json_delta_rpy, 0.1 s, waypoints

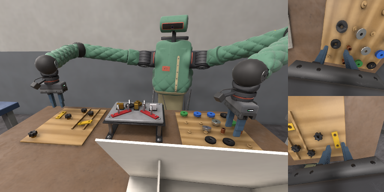R 780 -545 65, 0 0 -100, 24 -97 0, 32. L 812 263 67, 0 -1 -100, -99 -15 0, 49. Camera 1300 45 376, -90 -22 -38, -23 97 -1

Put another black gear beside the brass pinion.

{"right": {"position": {"x": 0.7, "y": -0.1, "z": -0.1}, "rotation": {"roll": -0.2, "pitch": -0.1, "yaw": 0.9}}, "left": {"position": {"x": 0.3, "y": 0.8, "z": -2.4}, "rotation": {"roll": 0.2, "pitch": -0.1, "yaw": 0.1}}}
